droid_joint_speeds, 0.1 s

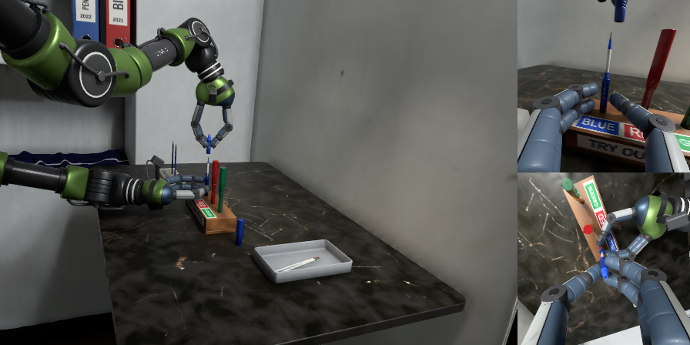R joints -49 50 58 -33 -89 -125, 563 252 936, -6 -2 -100, -98 20 5, 0, tips 0 -9 146, 12 10 147, -12 6 145. L joints 9 -19 94 112 -36 -26, 550 250 820, 96 27 1, 27 -96 0, 16, tips 0 16 145, 12 -16 146, -12 -18 146. Torso joints 570. Base. Camera 347 -709 1161, 33 90 -29, 94 -31 9

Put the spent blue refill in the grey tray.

[0.27, -0.44, 0.94, 0.10, -0.28, -0.46, 1.00, 0.000, 0.000, 0.000, 0.000, 0.000, 0.000, 0.000, 0.000, 0.000, -0.05, -0.29, 0.53, -0.24, 0.12, 0.16, 0.91, 0.000, 0.000, 0.000, 0.000, 0.000, 0.000, 0.000, 0.000, 0.000, 0.000, 0.000, 0.000, 0.00]
